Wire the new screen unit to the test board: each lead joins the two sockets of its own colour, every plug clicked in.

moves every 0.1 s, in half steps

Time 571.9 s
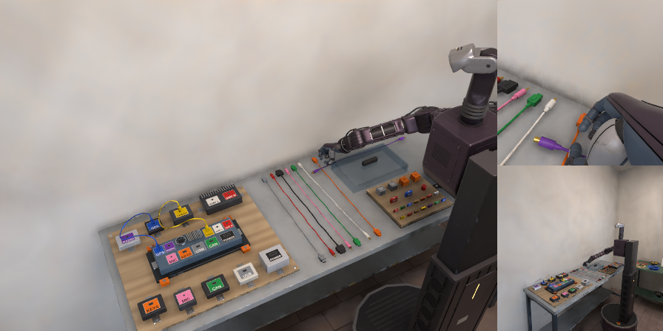C541 R561818617460590482458500591009t515524590i515554592m505536562r492534556l482533550e652758600

R498468499
R500458500e507474519
R501456498
R501456498
R501456498
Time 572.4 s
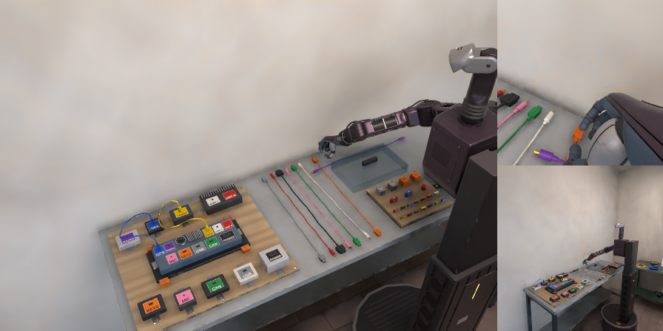C541 R561808617460590482458500591011t514522590i515556592m505536562r492534556l482533550e654753604

R500458500
R500460500
R499474497
hold
hold
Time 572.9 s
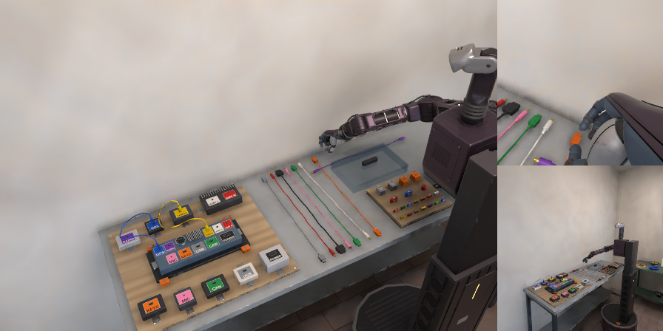C541 R561801617460590482458500591011t514522590i515556592m505536562r492534556l482533550e655750606

hold
R500482500
R500460500e502474513
R500442500e503462518
R501438498
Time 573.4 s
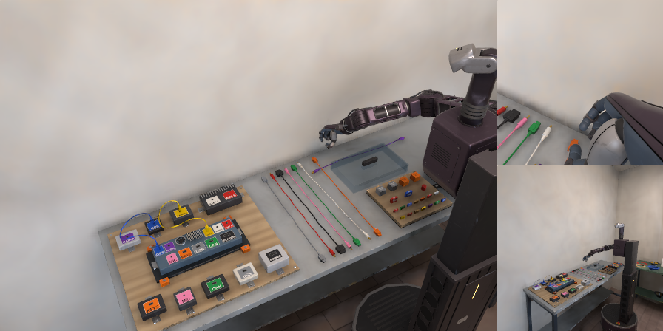C541 R561793617460590482458500591011t514522590i515556592m505536562r492534556l482533550e655746608

R501444498
R501452498
R498472499
hold
hold
hold
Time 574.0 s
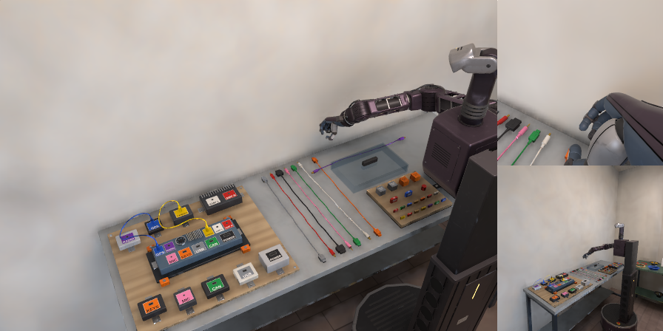C541 R561785617460590482458500591011t514522590i515556592m505536562r492534556l482533550e656741610

R501500498 B500500501
B499496508
B497488522
B496479539
B495473552
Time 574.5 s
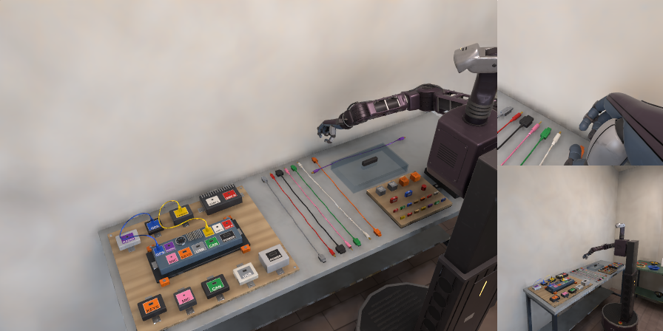C541 R558785611462590479451500587011t514522590i515556592m505536562r492534556l482533550e654741611

B494467562
B493464567
B493463570
B494464569
B494467563
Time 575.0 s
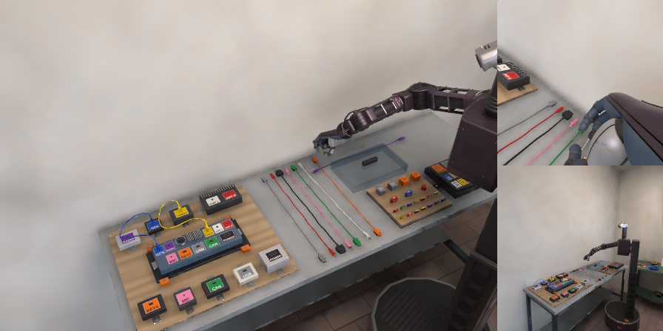C541 R554785590469590470430500572011t514522590i515556592m505536562r492534556l482533550e646741614

B495473553
B496480540
B497487526
hold
hold
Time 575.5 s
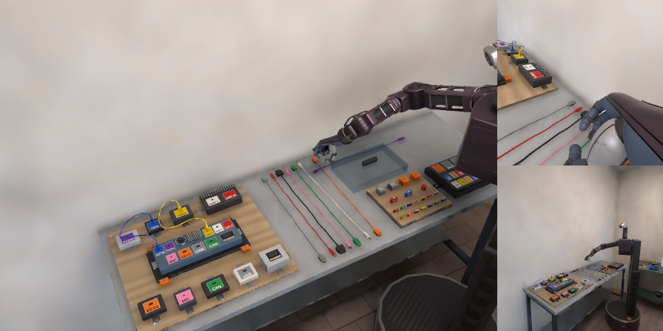C541 R553785581472590467423500564011t514522590i515556592m505536562r492534556l482533550e642741615

hold
hold
hold
hold
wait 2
Re497484503
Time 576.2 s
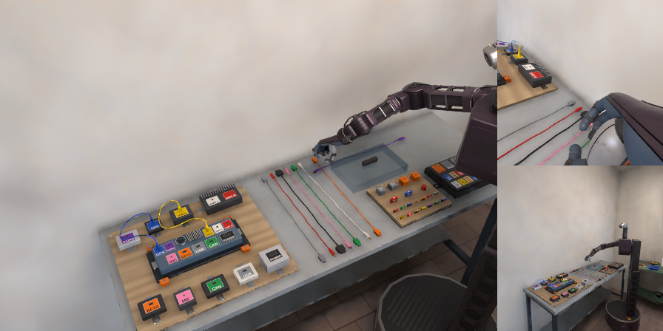C541 R553785581472590467423500564011t514522590i515556592m505536562r492534556l482533550e642741615

Re490460505
Re486440506
Re481434500
Re482434496
Re483438493
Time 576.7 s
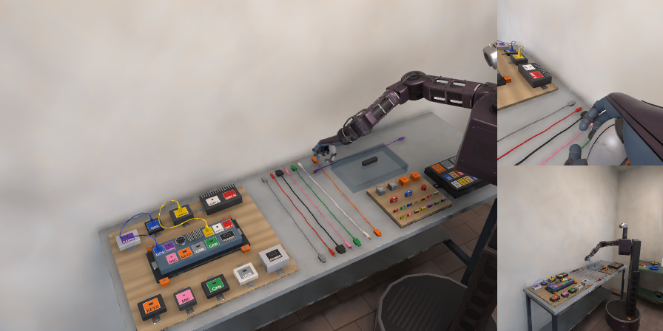C541 R553785581472590467423500564011t514522590i515556592m505536562r492534556l482533550e639728615

Re486458491
hold
hold
hold
R506522521500506500500t500501500
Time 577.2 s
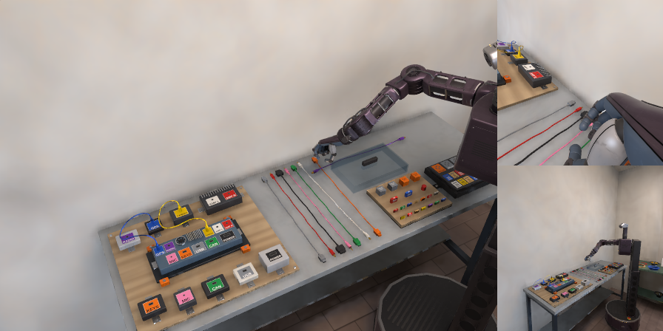C541 R553785581472590467423500564011t514522590i515556592m505536562r492534556l482533550e637723615

R511546545497512501500t500503500i500497499r499500499
R515566570497518503500t500502500i500498500r499500500e527546521
R518576581497520503500t500504499i500496499r500500499e531548521
R517580583497520503500t500499500i499500500r500500501
R517580583497522503500t500503499i500496498m500500499r500500499l500500499
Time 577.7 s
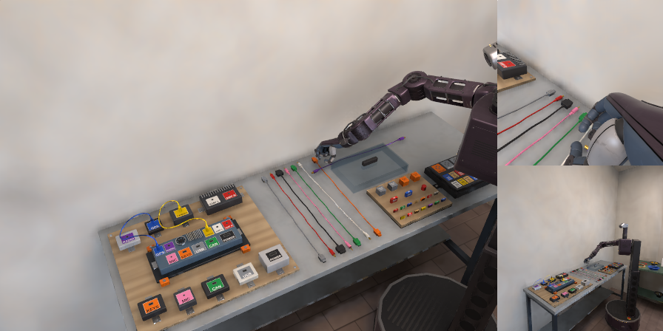C541 R556800597466589469433500574007t515526590i515554591m505536562r492534555l482533550e643733619

R519580586497522503500t500499501i500501501m500500501r500500501l501500500
R519578584499522504500i500501501
R517570573499520504500l500500501e516546495
R512554554499516504500
R507532532
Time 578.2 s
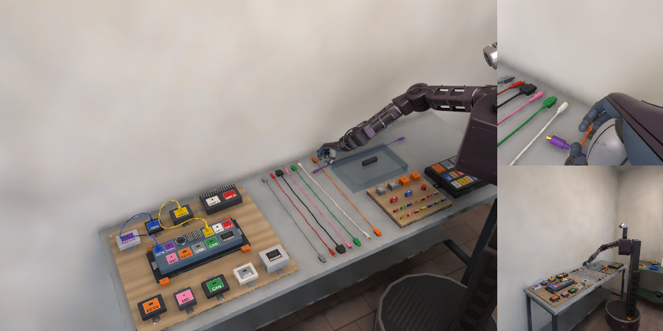C541 R560817616458587473446500584008t515525591i515554592m505536563r492534556l482533550e648746618

hold
Rr500500499
hold
hold
R489516494500502500500
R480532489
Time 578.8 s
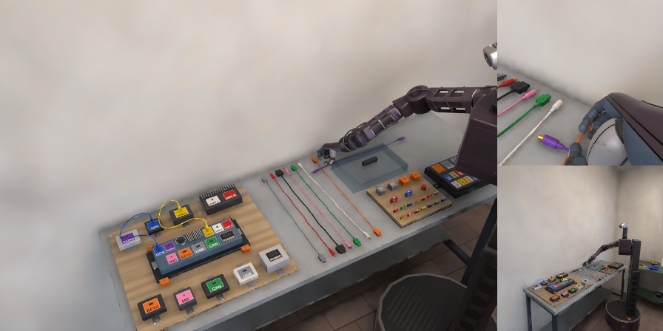C541 R560819618458587474447500585008t515524591i515554592m505536563r492534555l482533550e648748617

R477542486501502498500
R481538488
R487528489
R490520493
R494512494
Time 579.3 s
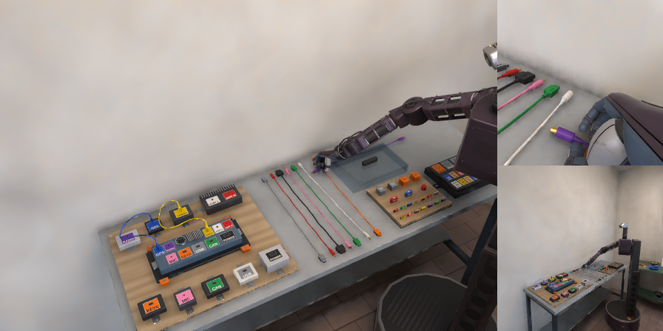C541 R556828615458587474448500586008t515524591i515554592m505536563r492534555l482533550e643754608

hold
hold
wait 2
Rt500505500i500495500
hold
Ri501494500
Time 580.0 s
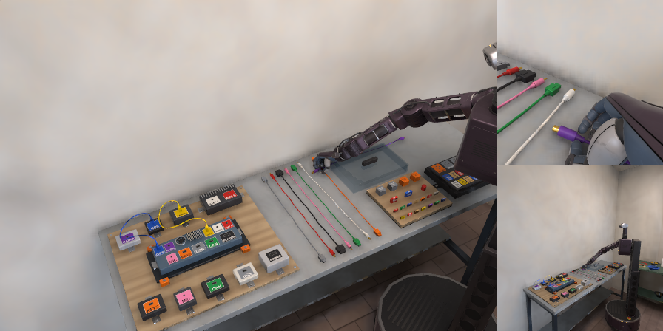C541 R555828615458587474448500586003t515528591i515551592m505536563r492534555l482533550e643754607

Ri501494500
Ri501494500
hold
Rt500502497i500497497m500500499l500500499
Rt501507495i501494495m500500497r500500498l501500498
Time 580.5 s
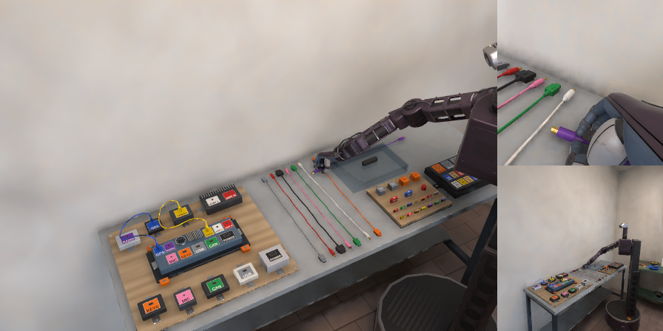C541 R555828615458587474448500586001t514528591i516546593m505536563r492534555l482533550e643754607

Rt502511494i502491494
Rm500500497r500500497l501500498
Rt501511495i502491495m500500497l501500498
Ri502491495r500500498
Rt501511495m500500497r500500498l500500498
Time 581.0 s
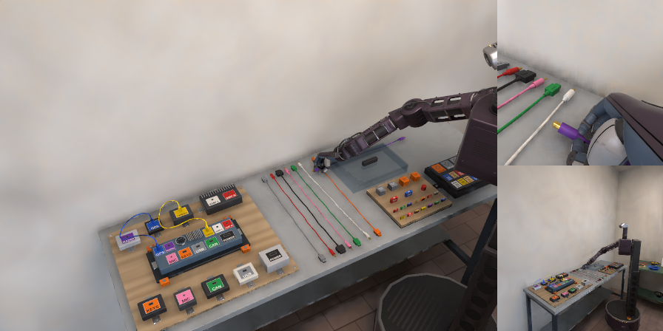C541 R555828615458587474448500586000t514530590i516545591m505536558r492534552l483533547e643754607

Rr500500498l500500498
Rt501506498i501495498m500500499r500500499l500500499
Rt500499500i500499500m500500502r500500501l500500501
Rt500498500i500502500m500500502
Rt500496499i499504499
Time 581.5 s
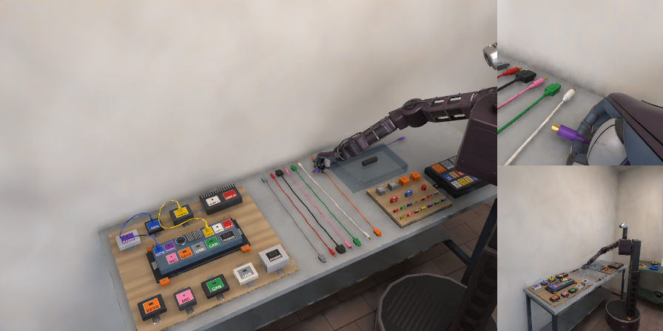C541 R555828615458587474448500586000t514528590i516546592m505536557r492533551l482533546e643754607

Rt500494499i499508499m500500502r500500501l500500501
Rt500494500i499508500r500500502l500500501
Rt500499501i499505501m500500502r500500503l500500502
Rm500500502
Rm500500503
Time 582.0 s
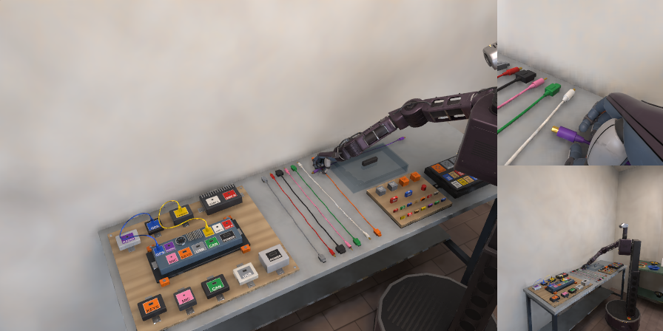C541 R555828615458587474448500586009t514524590i515554592m505536560r492533554l482533548e643754607

Rm500500502r500500501l500500501
Rl500500501
hold
hold
R502502501
hold
R502502501
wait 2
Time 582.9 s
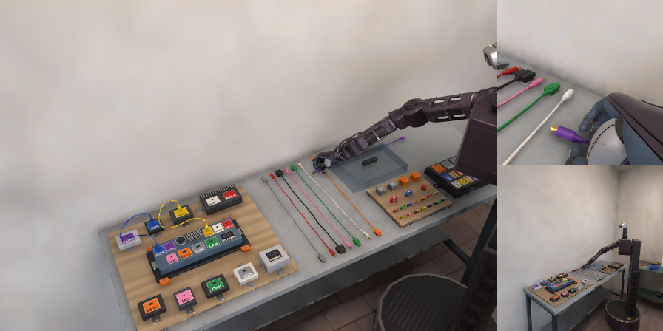C541 R556829615458587474448500586008t514525591i514555592m505536562r492533555l482533550e643754607

Rt501504500i501495500
Rt500504500
Ri500495500
Rt500502500i500495500
Ri501495500
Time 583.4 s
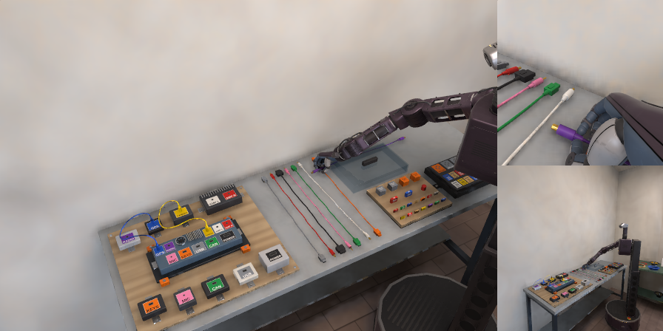C541 R556829615458587474448500586001t515529591i515548592m505536562r492533555l482533550e643754607

Rt500502500i501495500
Rt500501500i500499500
Rt500504498i500495497
Rt501508495i502491494m500500498r500500498l501501498
Rt501510494i502489493m500500497
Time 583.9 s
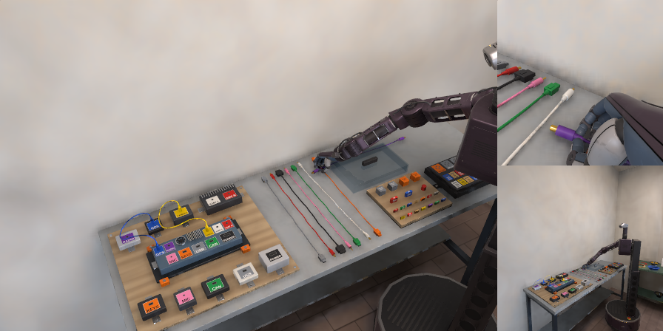C541 R556829615458587474448500586000t515530590i517545591m505536561r492533554l482533549e643754607

Rt501506497i501493496r500500497
Rt501504498i500495497m500500497l500500498
Rr500500498
Rt501505498m500500497r500500498l500500498
Rr500500498l500500498
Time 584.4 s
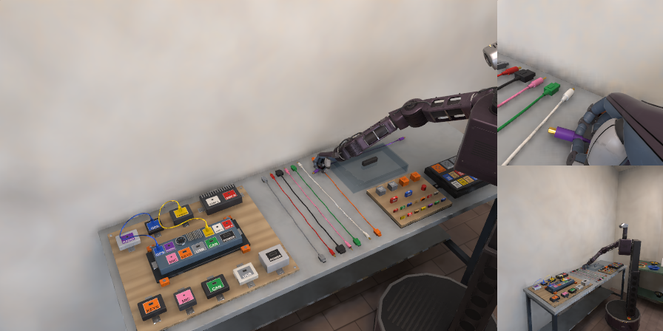C541 R556829615458587474448500586000t514530590i517544591m505536556r492533551l482534546e643755607

hold
Ri500496498m500500498r500500498
Rt501502499i499499499m500500501r500500501l500500501
Rt500497500i498505500m500500505r500500503l500500503
Rt500495500i498509500m500500507
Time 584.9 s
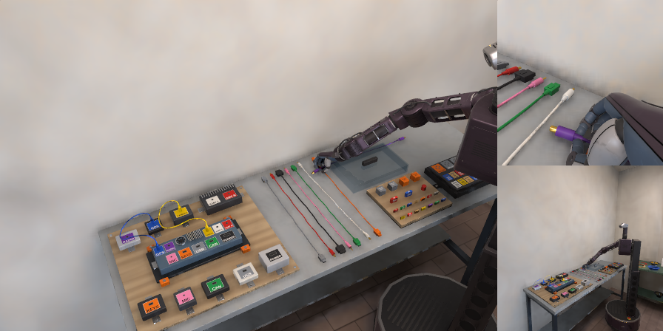C541 R556829615458587474448500586001t514528590i516548591m505536558r492533552l482534547e643755607

Rt500495501i498509500
Rm500500502r500500502l500500501
Ri499502500m500501501l500500501
Rl500500501
Ri500499500r499501502l500499502
hold
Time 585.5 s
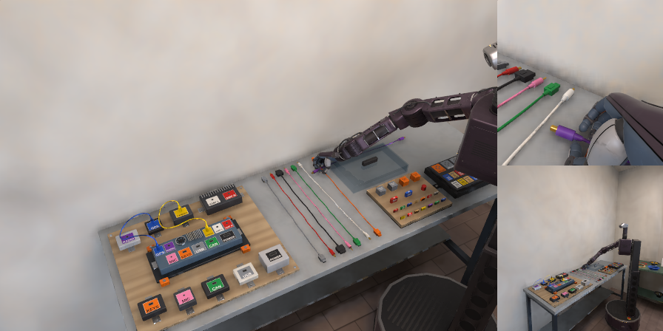C541 R556829615458587474448500586009t514524591i515555592m505537562r492534555l482533549e643754607

hold
R502500501
hold
R502500501
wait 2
Rt500505500i501495500
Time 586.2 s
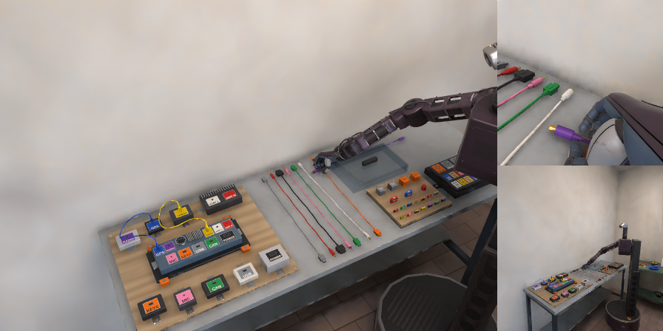C541 R556829615458587474448500586009t514524591i515554592m505537562r491534556l482533550e643754608

hold
Ri500495500
Ri500495500
Ri500495500
Rt500502500i501495500
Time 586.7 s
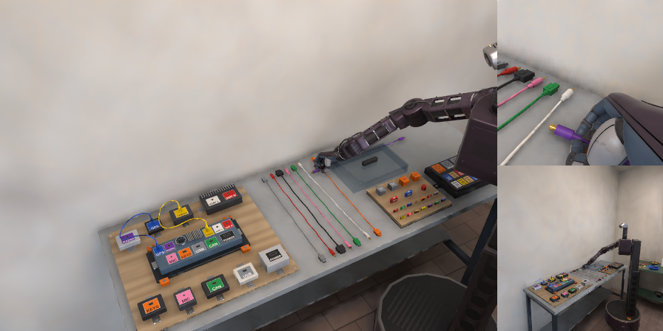C541 R556829615458587474448500586000t515529591i515546592m505537562r491534556l482533550e643754608

Rt500504500i500499500
Rt501504497i501495497m500500499r500500499
Rt501509495i502491494m500500497r500500497l501500498
R500502500t502512493i503487492
Rm500500497
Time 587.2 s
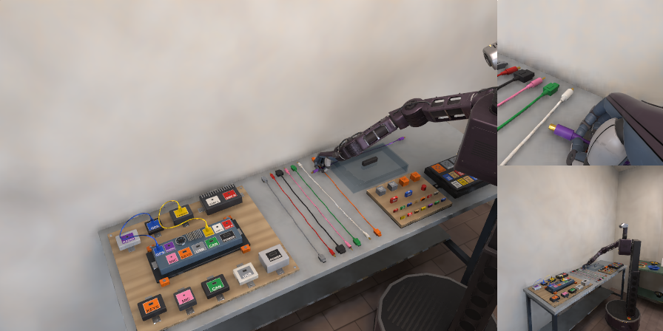C541 R556829615458587475448500586000t515531590i516544591m505537560r491534553l482533548e643754608

Rt501508496i502492496m500500497r500500498l501500498
Rt500505498i501495498r500500498
Ri501495497m500500497r500500498l501500498
Rt500506497i501494497r500500498l500500498
R501496498m500500498r500500498
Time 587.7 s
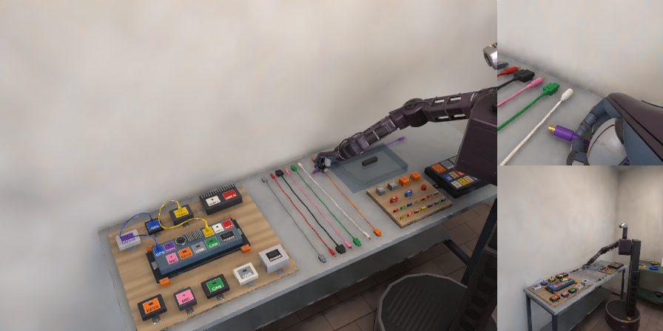C541 R556829615458587474448500586000t515530591i516544592m506537555r492534550l482533545e643754608

R503474499m500500498r500500498l500500498
R502446501503496499500e507458538
R507424504509490497500e509436549
R513412506519482493500t501506497m500501499r500501499l500501499e511422552
R517406507524476491500t501507497e513414550
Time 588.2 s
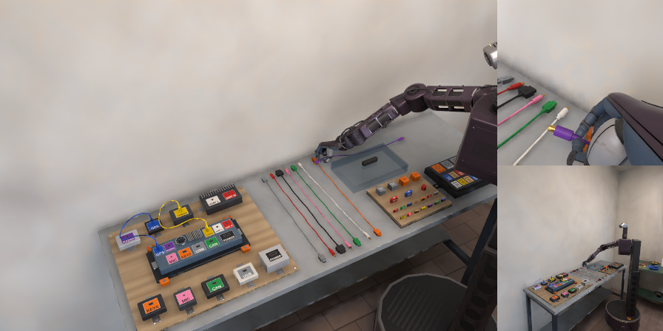C541 R558813616462590479442495581000t515530591i516544592m506538553r492534548l482533544e645744616

R518400508526472490500t501508496i502492495r500501499e512406546
R520400509529470488500t501509495r500501499l500501500e515406538
R520400511529470488500t501510495i502490494e512400527
R520400511529470488500t501512494i502489493r500501499
R518400508529470488500t502513493i503488492l500501499
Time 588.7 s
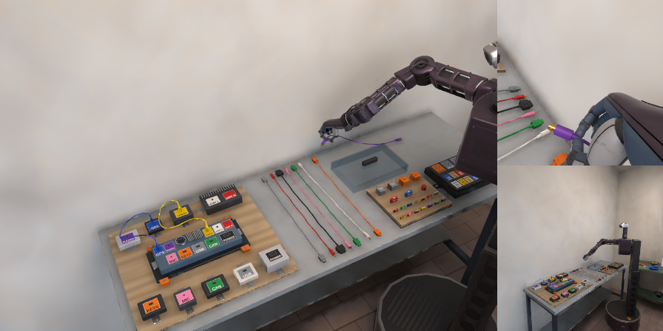C541 R563789619474596494423484561000t514531591i516544592m506538553r492535547l482534543e649720625

R520402509529470488500t501509496i501492495m500500499r500501499
R518398508529470488500t502510495i502490494
R520400509527472488500t502511494i502489493e528422505
R519400506527472488500i501490494e530422499
R520400509529472488500t501507497i501494497e532428498
